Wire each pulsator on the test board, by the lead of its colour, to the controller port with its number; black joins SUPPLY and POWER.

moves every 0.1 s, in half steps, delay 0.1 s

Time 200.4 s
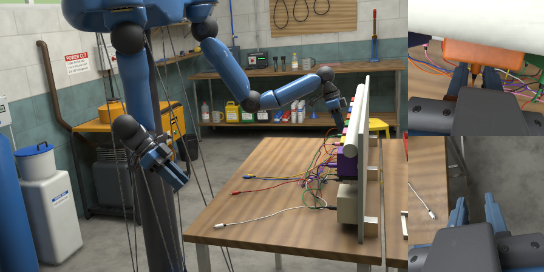C515 R475606520564573477466500406029e437594608 L634618662524596489462500408028e544583681

L498496501500500500506
L491478498502502499500
L480462495502508499500
L454466475499524498500
L427480451497538497500
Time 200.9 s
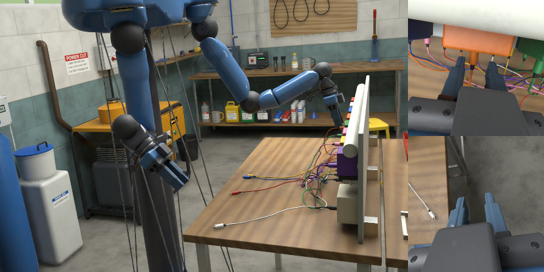C515 R475606521564573477466500406029e437594608 L631612661525596489457500410034e543584681

L412500435496548495500
L405516426496554495500
L405524424495556497500
L406528422495556497500
L406530422495556497500
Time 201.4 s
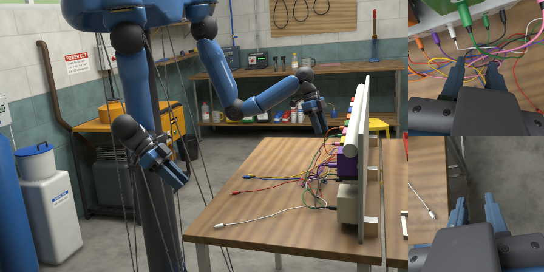C515 R475606520564573477466500406029e437594608 L606614642520595475420501440034e527590681

L405530424496556499500
L405528424494556500500
L403528425494556500500
L403530425494556500500
L403530425494556502500
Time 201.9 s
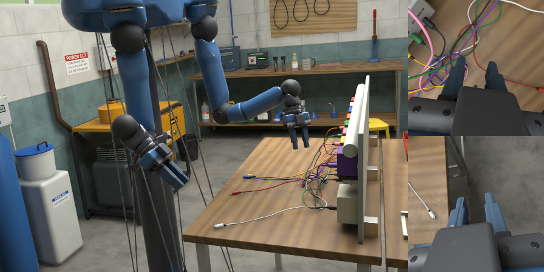C515 R475606521564573477466500406029e437594608 L580623621505593464401501489034e513593682

L403530425494556502500
L403528427492556502500
L403528427493556504500
L403528427495556504500
L403528427495556504500
